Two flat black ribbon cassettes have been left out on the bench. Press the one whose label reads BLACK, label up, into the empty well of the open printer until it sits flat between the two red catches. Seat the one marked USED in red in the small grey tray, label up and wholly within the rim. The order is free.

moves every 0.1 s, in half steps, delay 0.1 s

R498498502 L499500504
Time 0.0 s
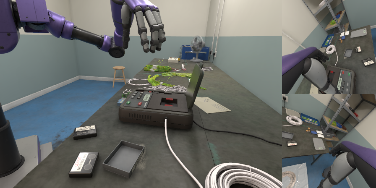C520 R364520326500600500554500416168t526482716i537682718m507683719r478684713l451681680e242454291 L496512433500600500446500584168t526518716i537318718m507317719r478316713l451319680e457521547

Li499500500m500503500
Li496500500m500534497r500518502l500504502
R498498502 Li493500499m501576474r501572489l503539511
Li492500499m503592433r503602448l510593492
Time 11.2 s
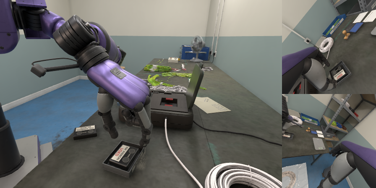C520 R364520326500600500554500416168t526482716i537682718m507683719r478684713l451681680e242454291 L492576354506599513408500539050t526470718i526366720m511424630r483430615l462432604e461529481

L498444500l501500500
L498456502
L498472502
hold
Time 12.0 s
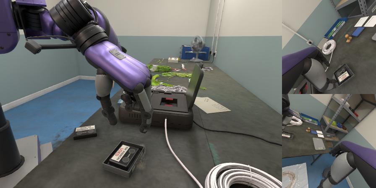C520 R364520326500600500554500416168t526482716i537682718m507683719r478684713l451681680e242454291 L492565354505599513408500539050t526470718i526366720m511424630r483430615l463432604e462525478

L490462512498506502500t500506500i500495500
L479454523494512503500e509486517
L467460533493520505500
L456470545491526505500
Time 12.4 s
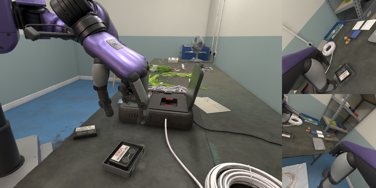C520 R363520326500600500554500416168t526482716i537682718m507683719r478684713l451681680e242454291 L487557358505599509412500548057t526476718i526361720m511424630r483430615l463432604e464522485

L451480552489530510500
L449490554490532512500
L451494552492530511500
L451498552492530513500
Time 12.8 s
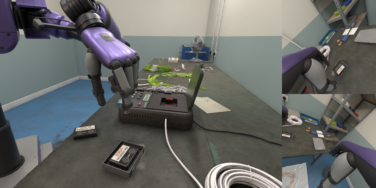C520 R364520326500600500554500416168t526482716i537682718m507683719r478684713l451681680e242454291 L478554367503600501424502565058t526476718i526361720m511424630r483430615l463432604e466521502

L453502551492530515500e500482581
L453508551492530515500e498476581
L453512551492530515500
L455520549494530515500
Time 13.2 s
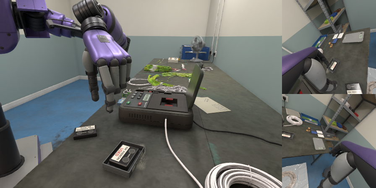C520 R364520326500600500554500416168t526481716i537682718m507683719r478684713l451681680e242454291 L465556378494600495444501583058t526476718i526361720m511424630r483430615l463432604e465513530

L458528547494530515500
L464542542494528515500
L469552537494526515500
L478560528496520513500
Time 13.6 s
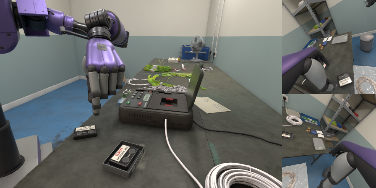C520 R364520326500600500554500416168t526482716i537682718m507683719r478684713l451681680e242454291 L457563385486599494462500592058t526476718i526361720m511424630r483430615l463432604e463506543

L488556518497512508500
L496546511499506506500
L499532506499504504500
L499516504
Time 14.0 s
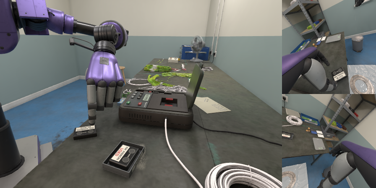C520 R364520326500600500554500416168t526481716i537682718m507683719r478684713l451681680e242454291 L454574388480598494471500596058t526476718i526361720m511424630r483430615l463432604e461503549

hold
hold
L501498504
L501500504
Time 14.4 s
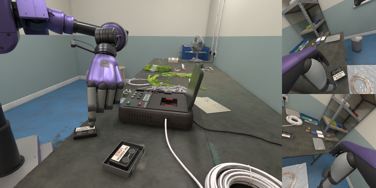C520 R364520326500600500554500416168t526482716i537682718m507683719r478684713l451681680e242454291 L454576388479598494471500596058t526476718i526361720m511424630r483430615l463432604e461503550

hold
L501500504
hold
hold
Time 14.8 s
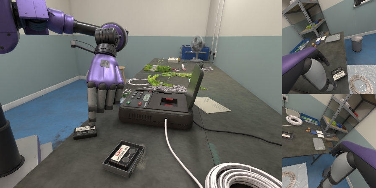C520 R364520326500600500554500416168t526481716i537682718m507683719r478684713l451681680e242454291 L454576388479598494471500596058t526476718i526361720m511424630r483430615l463432604e461503550

hold
L498518502t500493500i500506500
L496538501
L494552501t500494500i500506500
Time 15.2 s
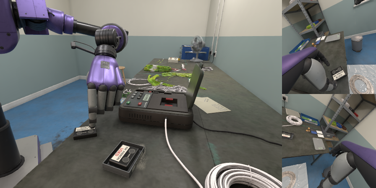C520 R363520326500600500554500416168t526481716i537682718m507683719r478684713l451681680e242454291 L453578388479598494471500596053t526472718i526364720m511424630r483430615l463432604e461504550

L498548500t500496500i500506500
L498540500t500496500i500507500
L498532502t500496500i500507500
L498520502t500495500i500507500
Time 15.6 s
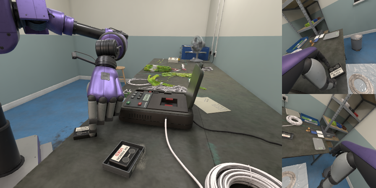C520 R364520326500600500554500416168t526481716i537682718m507683719r478684713l451681680e242454291 L453590387479598494472500596042t526466718i526372720m511424630r483430615l463432604e460510548

L500510502t500495500i500502500
Lt500498500i500503500
L499504504t501492498i501508498m500500499r500500498l500500498
Lt501486498i501515497m500501494r500500495l501500495
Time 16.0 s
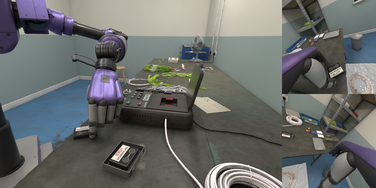C520 R364520326500600500554500416168t526482716i537682718m507683719r478684713l451681680e242454291 L453591387479598494471500596039t526464718i527375720m511424629r483430615l463432604e460510548

Lt501481497i502518496r500500495l501499495
Lt501481497m500500494r500500495l501499496
Lt501480497i502518497m500500494r500499495l501499496
L500500502m500500494r500499495l501499496
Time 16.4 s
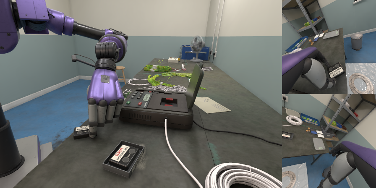C520 R364520326500600500554500416168t526482716i537682718m507683719r478684713l451681680e242454291 L453591388479598495471499596037t526464718i527377719m511424621r483430608l463430598e460510548

L498484502m500500495r499499495l501499496
L498462502498498498500m500500495r499499495l500499496
L500436502500494498500m500500495r499499495l500499496
L499420504502494498500i502519496m500499496r500499496l500499496
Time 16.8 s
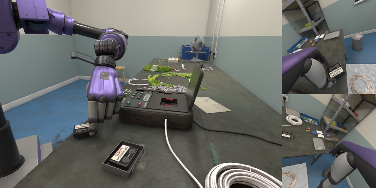C520 R364520326500600500554500416168t526481716i537682718m507683719r478684713l451681680e242454291 L453584387480598493469500595036t526463718i526376720m511424614r483429602l462429592e460507549

L499408504501494496500m500498497r500498497l500499497
L503402506501492496500
L514398512503486495500m500498498r499497499l500499499
L528406522505482495500
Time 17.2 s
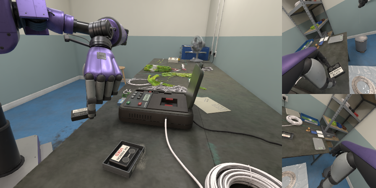C520 R364520326500600500554500416168t526481716i537682718m507683719r478684713l451681680e242454291 L453566388484598492464501593037t526463718i526377720m511422611r483427599l462428589e461502550

L548428537507476493500
L566452547507470491500
L575476554508468489500
L579490557510468488500
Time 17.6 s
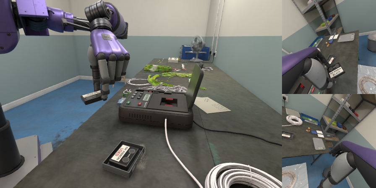C520 R364520326500600500554500416168t526481716i537682718m507683719r478684713l451681680e242454291 L467552397493600494443501582038t526463718i526377720m511421610r482425598l461427589e461489555

L581498557511468490500
L581498559513468490500
L581500559513468490500
L581500557512468488500
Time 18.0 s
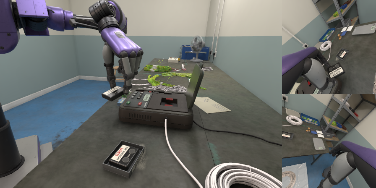C520 R364520326500600500554500416168t526481716i537682718m507683719r478684713l451681680e242454291 L484552408499600499425500566038t526463718i526377720m511421610r482425598l461427589e460483558

L581500557515468490500
L583500556517466489500
L585500556517466489500
L585502556515468492500e516572447
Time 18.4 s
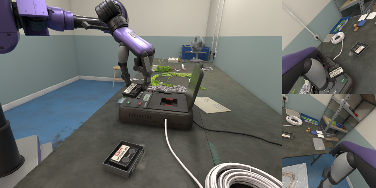C520 R364520326500600500554500416168t526481716i537682718m507683719r478684713l451681680e242454291 L500552419504600507413500549038t526463718i526377720m511421610r482425598l461427589e461485557

L587506554515472494500e516566445
L590508549513474494500
L589512543511478494500
L584514538509484495500
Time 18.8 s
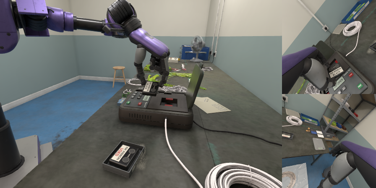C520 R364520326500600500554500416168t526482716i537682718m507683719r478684713l451681680e242454291 L519553430503599516404498529038t526463718i526377720m511421610r482425598l461427589e462490552

L573514532507488493500
L560512523505492493500
L545510518503496493500
L532508513501498494500
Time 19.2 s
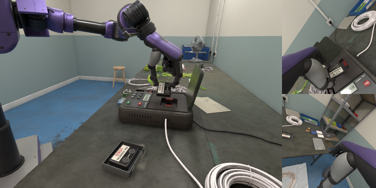C520 R364520326500600500554500416168t526481716i537682718m507683719r478684713l451681680e242454291 L534556435502598521402498522038t526463718i526377720m511421610r482425598l461427589e463495548

L516504510
hold
hold
hold
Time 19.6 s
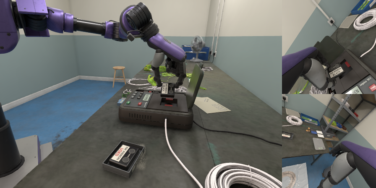C520 R364520326500600500554500416168t526481716i537682718m507683719r478684713l451681680e242454291 L537557436504598521402500521038t526463718i526377720m511421610r482425598l461427589e463495548

L504504497
L509512493498502500500
L511520492498504502500
L509526495
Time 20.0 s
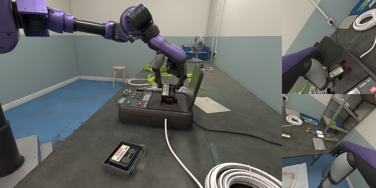C520 R364520326500600500554500416168t526482716i537682718m507683719r478684713l451681680e242454291 L538559435504598521403499522038t526463718i526377720m511421610r482425598l461427589e463497547

L506526497496502501500
L502526500
L500520500
L498514498
